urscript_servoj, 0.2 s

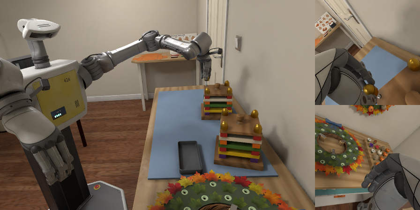R joints 94 95 -71 114 -96 76 -126, 544 -341 260, 0 0 -100, 98 -17 0, 30, tips 15 28 134, 25 73 135, 7 74 135, -11 74 132. L joints 90 78 -87 93 77 -108 129, 637 544 204, 0 0 -100, 17 -99 0, 18, tips 16 -33 134, 26 -66 136, 6 -67 135, -11 -61 132. Torso joints 651. Base. Camera 928 -536 558, -46 79 -42, 88 47 -8
servoj([1.6332, 1.6527, -1.2465, 1.9931, -1.6745, 1.3181, -2.2077]) # right
rq_move(182) # right
set_thumb([0.015, 0.028, 0.134]) # right
set_index([0.025, 0.073, 0.135]) # right
set_middle([0.007, 0.074, 0.135]) # right
set_ring([-0.011, 0.074, 0.132]) # right
servoj([1.5781, 1.3628, -1.5226, 1.6309, 1.3363, -1.8856, 2.2501]) # left
rq_move(212) # left
set_thumb([0.016, -0.033, 0.134]) # left
set_index([0.026, -0.066, 0.136]) # left
set_middle([0.006, -0.067, 0.135]) # left
set_ring([-0.011, -0.061, 0.132]) # left
set_torso([0.651])
set_base([0.000, 0.000, 0.0000])

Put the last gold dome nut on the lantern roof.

servoj([1.6344, 1.6528, -1.2458, 1.9919, -1.6732, 1.3197, -2.2089]) # right
rq_move(181) # right
servoj([1.5826, 1.3648, -1.5624, 1.6446, 1.3421, -1.8521, 2.2712]) # left
rq_move(249) # left
set_thumb([0.016, -0.046, 0.130]) # left
set_index([0.024, -0.056, 0.133]) # left
set_middle([0.006, -0.063, 0.133]) # left
set_torso([0.650])
